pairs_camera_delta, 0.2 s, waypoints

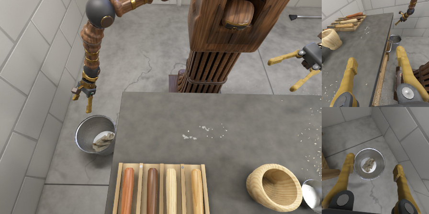R -415 -14 882, -43 78 45, -75 -59 29, 100. L 408 -110 560, -85 49 22, -38 -84 39, 100. Camera 1378, 1 -46 -89

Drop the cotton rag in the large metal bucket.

R: position x=+7 y=-16 z=-10 rotation rx=+0.2 ry=+0.6 rz=-0.3 | L: position x=+0 y=+1 z=+0 rotation rx=-0.1 ry=+0.1 rz=-0.2
